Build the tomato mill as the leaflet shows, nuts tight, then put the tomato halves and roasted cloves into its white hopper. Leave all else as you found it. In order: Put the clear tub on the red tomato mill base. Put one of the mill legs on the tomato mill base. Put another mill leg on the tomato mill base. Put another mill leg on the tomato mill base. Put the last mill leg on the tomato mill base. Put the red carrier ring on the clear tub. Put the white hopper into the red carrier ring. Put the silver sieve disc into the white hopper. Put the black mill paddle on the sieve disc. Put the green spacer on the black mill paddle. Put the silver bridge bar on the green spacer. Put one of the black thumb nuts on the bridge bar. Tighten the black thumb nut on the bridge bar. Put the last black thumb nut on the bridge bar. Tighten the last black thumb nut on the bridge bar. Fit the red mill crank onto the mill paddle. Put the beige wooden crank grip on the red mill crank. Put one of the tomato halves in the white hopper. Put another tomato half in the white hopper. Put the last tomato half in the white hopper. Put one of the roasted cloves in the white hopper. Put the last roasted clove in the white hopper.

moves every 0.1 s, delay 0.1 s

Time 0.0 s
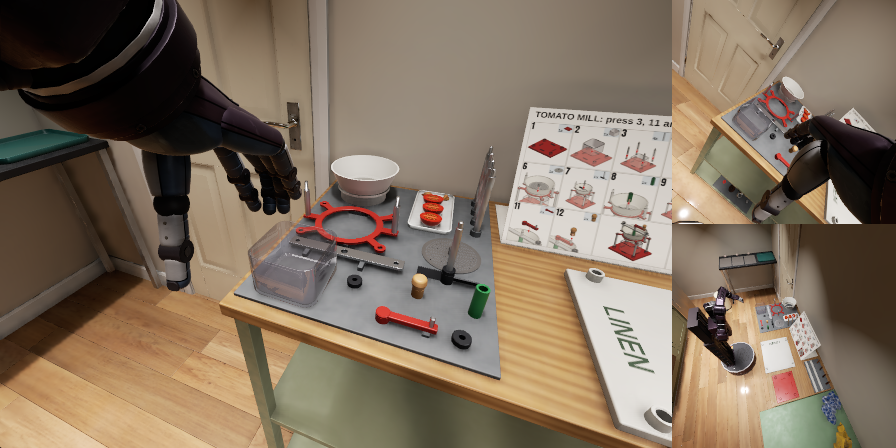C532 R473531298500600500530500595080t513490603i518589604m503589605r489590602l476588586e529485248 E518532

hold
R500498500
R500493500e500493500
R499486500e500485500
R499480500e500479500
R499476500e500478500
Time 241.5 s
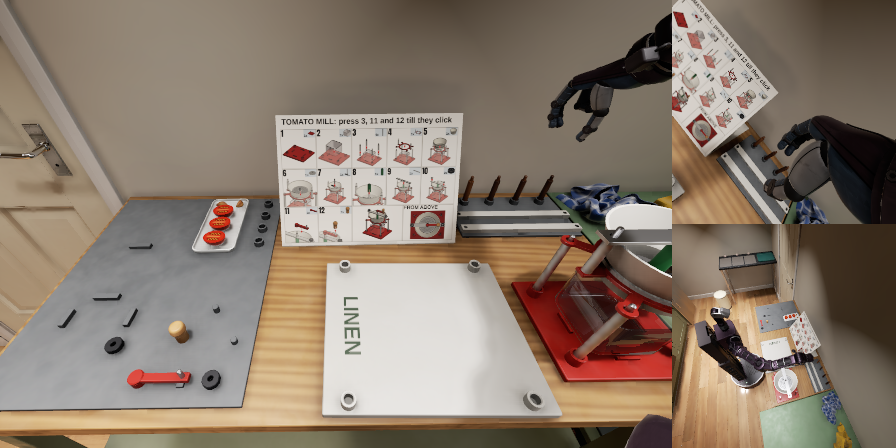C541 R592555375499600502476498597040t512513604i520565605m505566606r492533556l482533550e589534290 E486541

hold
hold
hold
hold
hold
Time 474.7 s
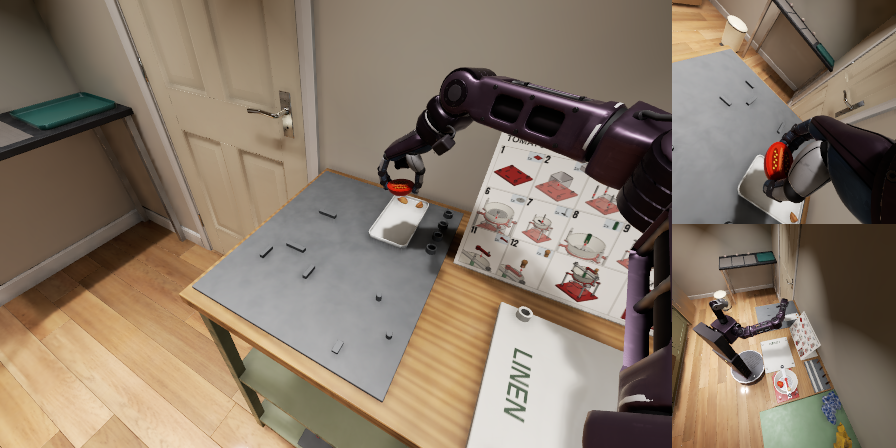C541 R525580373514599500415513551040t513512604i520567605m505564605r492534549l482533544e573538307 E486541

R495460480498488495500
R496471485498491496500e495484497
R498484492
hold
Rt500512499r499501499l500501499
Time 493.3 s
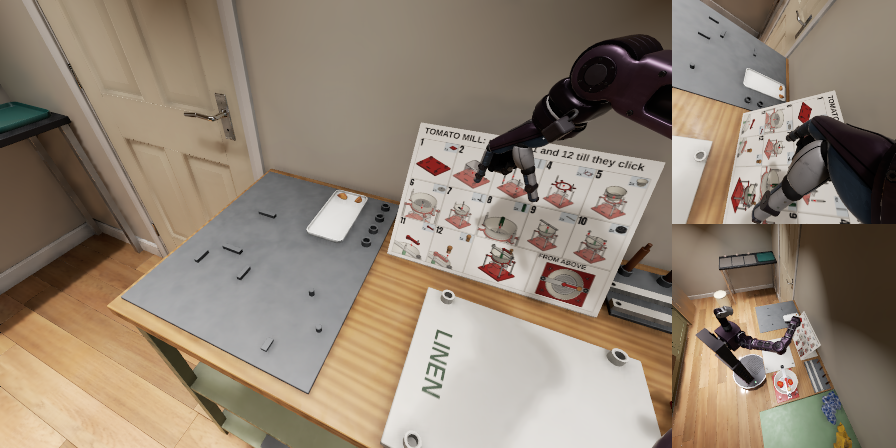C541 R563571357516598488447518583059t513490603i513587604m505536562r492533555l482533550e595535283 E486541

B501501501
hold
hold
B502503500
B507509501
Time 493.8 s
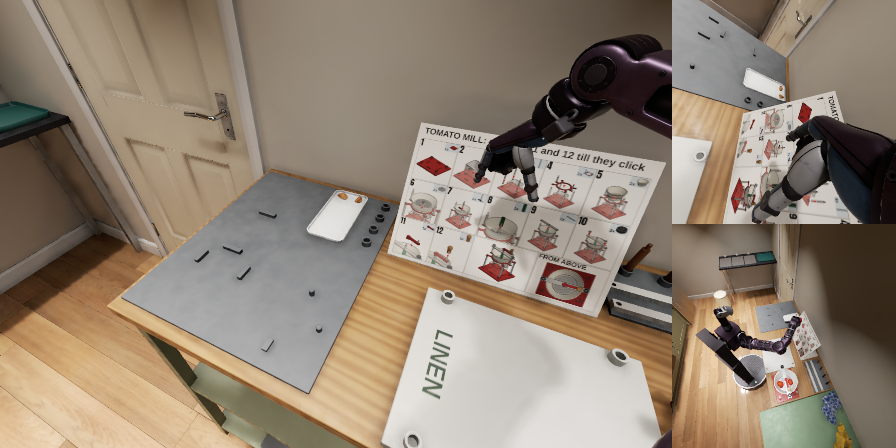C541 R563571357516598488447518583059t513490603i513587604m505536562r492533555l482533550e595535284 E486541

B513517503
B519525505
B524533506
B529539507
B533544508
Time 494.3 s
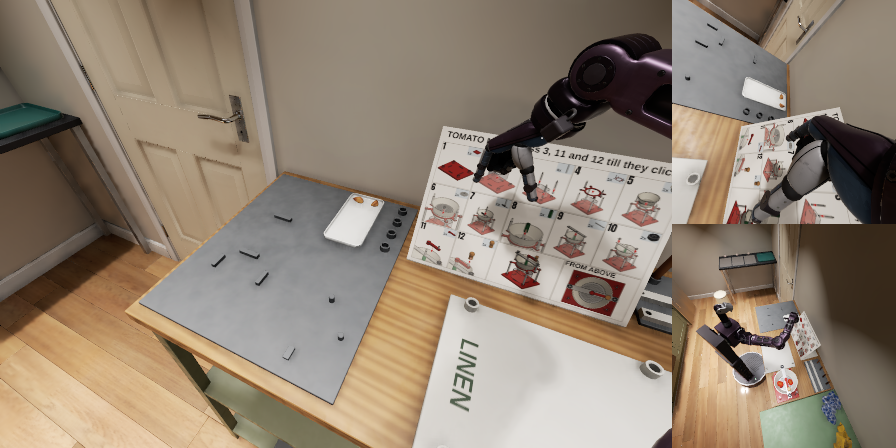C541 R562571357516598489447518583059t513490603i513587604m505536562r492533555l482533550e594535284 E486541

B538550509
B540553510
B541555511
B541554510
B541554510
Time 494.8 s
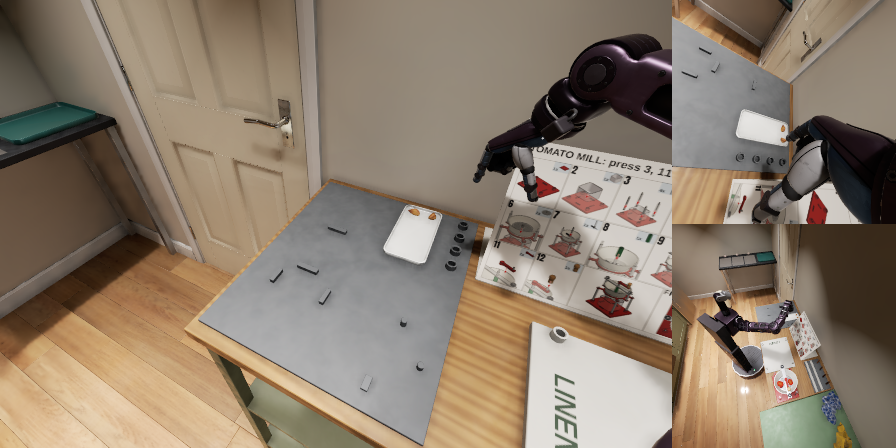C541 R563571357516598488447518583059t513490603i513587604m505536562r492533555l482533550e592535285 E486541

B540553510
B537550509
B534546508
B530540508
B526534507
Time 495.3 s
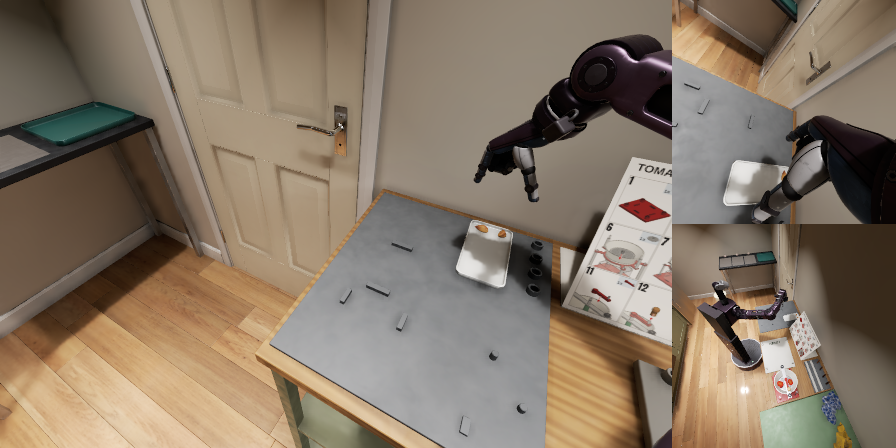C541 R563571357516598488447518583059t513490603i513587604m505536562r492533555l482533550e593535285 E486541

B520526505
B514519503
B508510502
hold
hold
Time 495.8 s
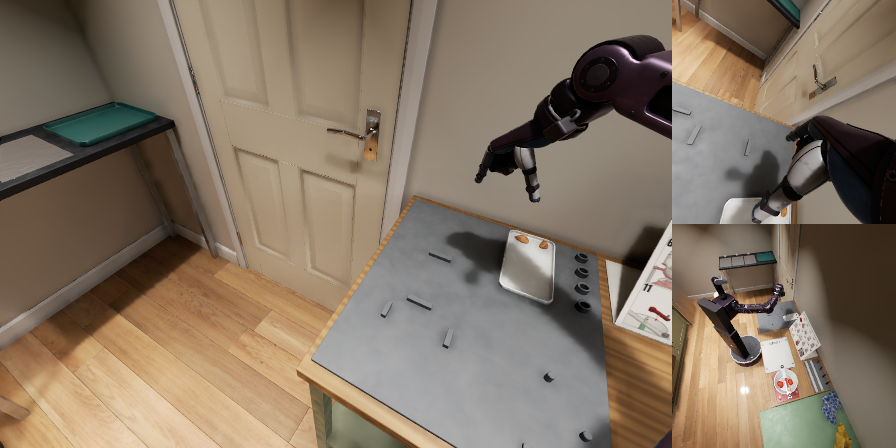C541 R564571357516598488447518583059t513490603i513587604m505536562r492533555l482533550e596535283 E486541

hold
hold
hold
R504505503501505500500t500508501i500493499
R511512506502511500500t500511497i500488493
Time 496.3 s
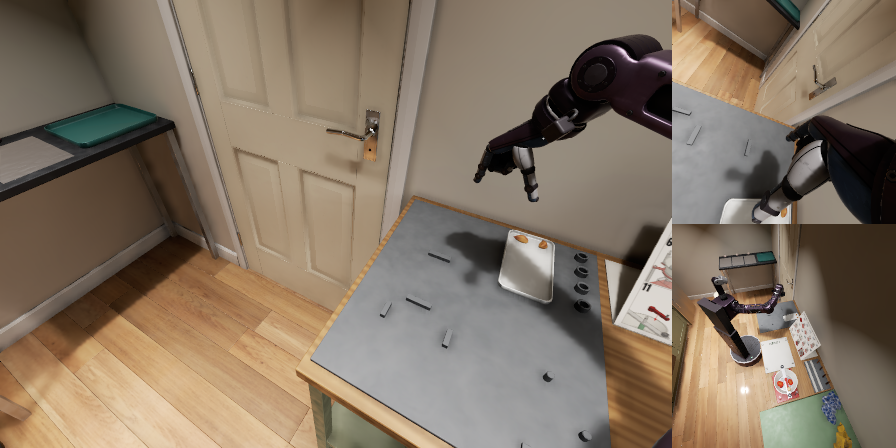C541 R563571357516598489447518583059t513490603i513587604m505536562r492533555l482533550e595535284 E486541

R517517509502515501500t500513494i500487491e504512499
R518519511503517501500t500512488i500489488e504515500
R519521511503518500500t500511489i500490492e504516500
R519521511503519500500t501511492i501489495e503514500
R520522511503519500500t501511496i501491498e502512501
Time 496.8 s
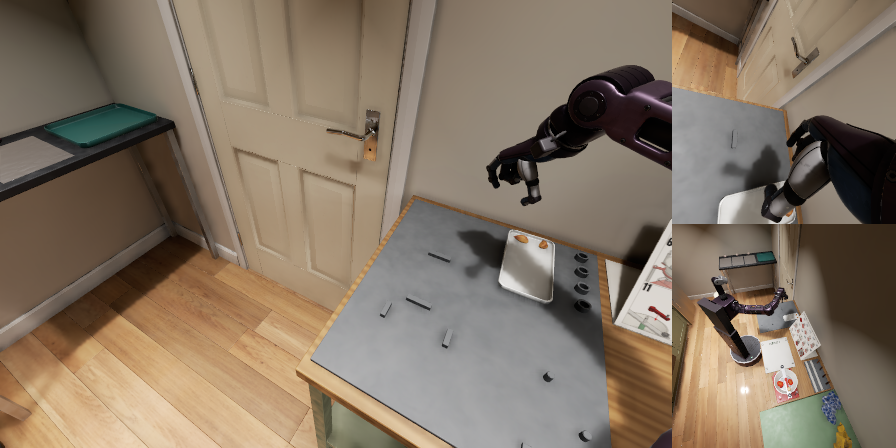C541 R573581363511599488474514596030t513509593i513567592m505536562r492533555l482533550e597542284 E486541

R520521512503518501500t500502500i500499499
R520521512504518500500t500502499i501495499m500500498r500501499l500500498
R519521512504519500500t500501500i500498501m501500500r500500501l501500500
R519521511503519500500
R519521511503518500500t500502500i500500501m500500501r500500501l500500501
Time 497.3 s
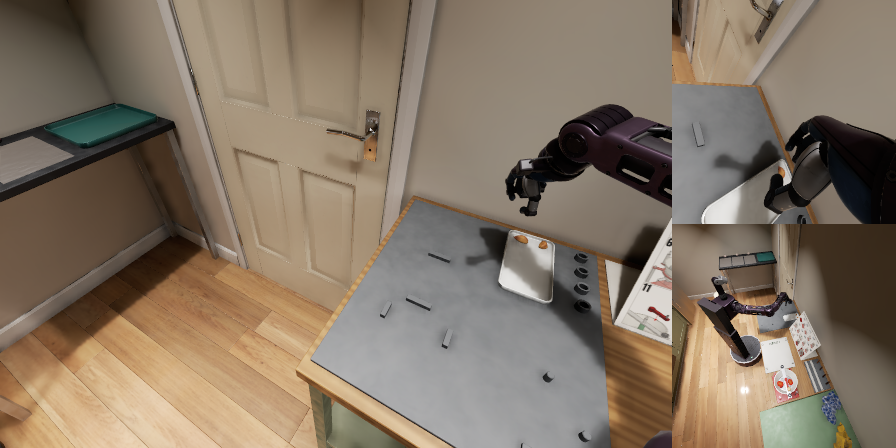C541 R583592369507599491505509599019t513516591i514560591m505536561r492534555l482533549e597545285 E486541

R519521511503518500500t500502499i500497499l500500499
R519521511503519501500t500502500i500500499l500500499
R519521511504519500500i500501500l501500500
R519521511504518500500e492510513
R519520512503518500500l500500501e490514514
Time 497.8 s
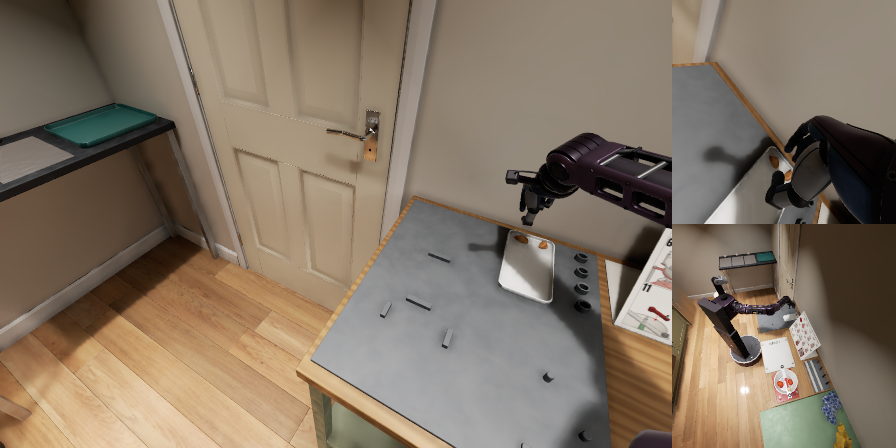C541 R594605376502600495541504591016t514519591i514559591m505536562r492534556l482533550e592548292 E486541

R520521511503519500500e487512518
R519521511503518500500
R517519510503517500500
R513518507503513500500
R508516504502508500500
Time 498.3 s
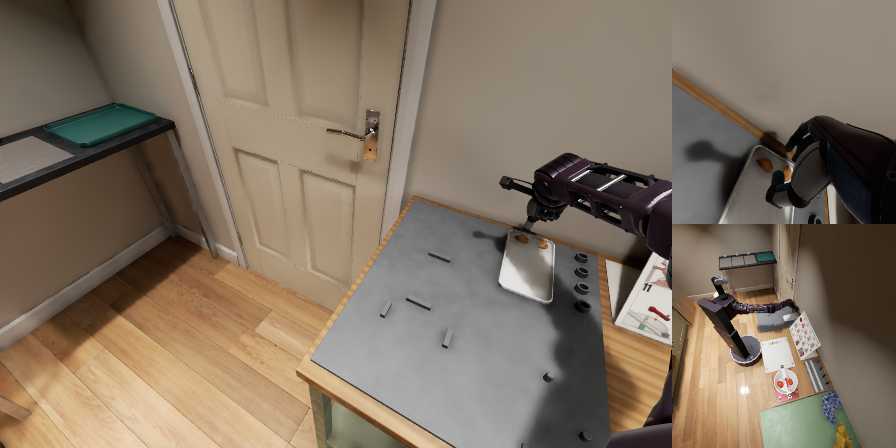C541 R604615382500600498567501575016t514519591i514560592m505536562r492534556l482533550e586553299 E486541

R503510502501504500500
R500503500
hold
hold
hold
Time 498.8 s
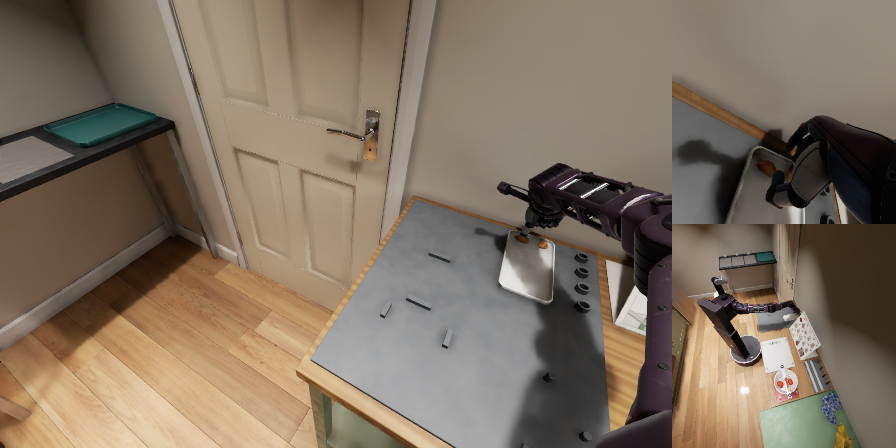C541 R606620384500600500572500569016t514519591i514560592m505536562r492534556l482533550e583556302 E486541

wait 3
R498506498500502500500
R497514498500503500500
R497517498
R497516497
R495512496
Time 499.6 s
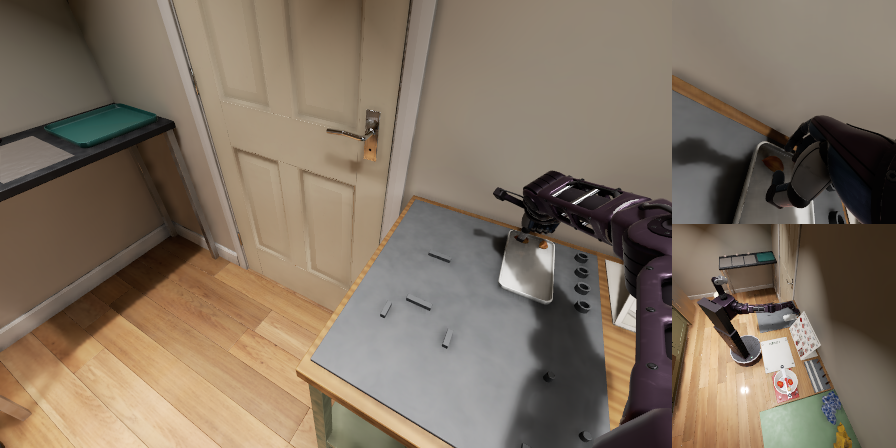C541 R606626383500600500574500567016t514519591i514560592m505536562r492534556l482533550e582559303 E486541

R494508495
hold
hold
R499500498i500499500
Rt501505500i501495500
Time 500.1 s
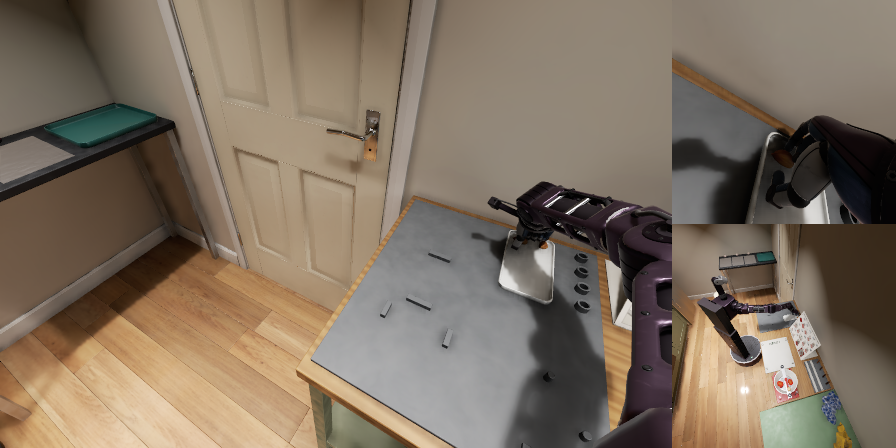C541 R604629382500600500574500567016t514519591i514560592m505536562r492534556l482533550e582560303 E486541

hold
Ri501495500
Ri500495500
Ri500495500
Rt499497500i500495500
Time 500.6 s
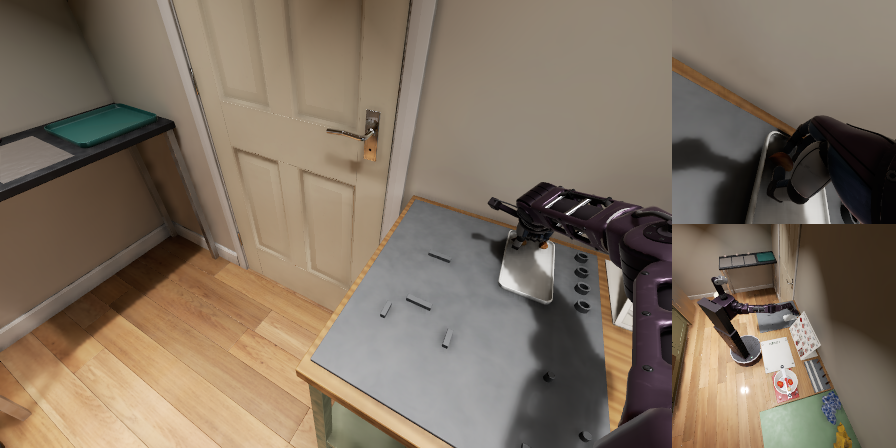C541 R604629382500600500574500567009t514524591i515555592m505536562r492534556l482533550e582560303 E486541

Rt499496500
Rt500501499i500498499r500500499l500500499
Rt501506498i501496498m500500497r500500497l501500498
hold
Rl501500498
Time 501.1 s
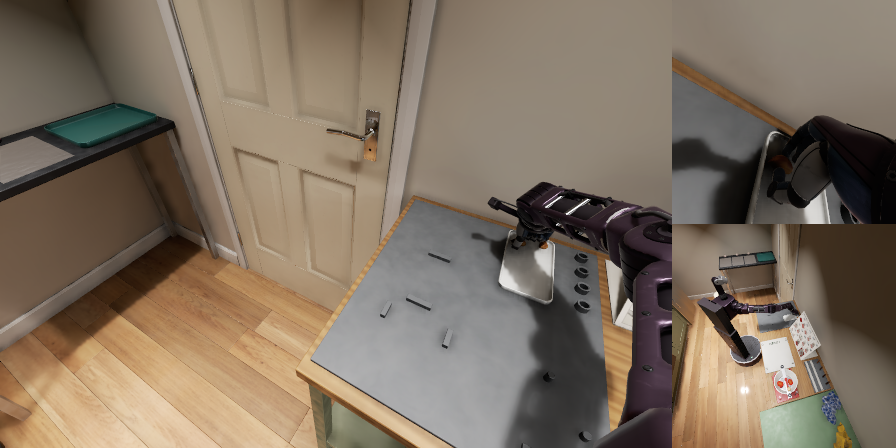C541 R604629382500600500574500567007t514523590i515550591m505536562r492534555l482533550e582560303 E486541

Ri500496498m500500497r500500498l500500498
R499496499t500504499r500500498l500500498
R499492499i501495498m500500497r500500498l500500498
R500486499m500500497r500500498l501500498
R500481499
